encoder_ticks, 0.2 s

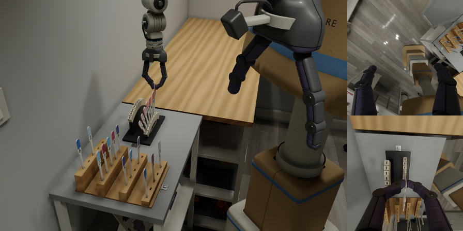R joints 73 97 -120 97 -40 3 -47, 159 -571 167, 6 11 -99, -71 71 3, 0, tips 0 -5 145, 0 8 146. L joints 135 18 -108 96 -84 42 -107, 369 177 536, 0 0 -100, 0 -100 0, 126, tips 0 75 146, 0 -74 147. Torso joints 721. Base. Camera 672 441 770, -43 -72 -54, -87 50 2
2884,3156,679,3155,1593,2082,1514,0,0,-5,145,0,8,146,3580,2253,818,3136,1094,2521,831,126,0,75,146,0,-74,147,721,0,0,2048

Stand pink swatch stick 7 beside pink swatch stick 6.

2877,3145,667,3148,1614,2083,1519,0,0,10,137,0,-14,134,3580,2253,818,3136,1094,2520,831,126,0,75,146,0,-74,147,721,0,0,2048
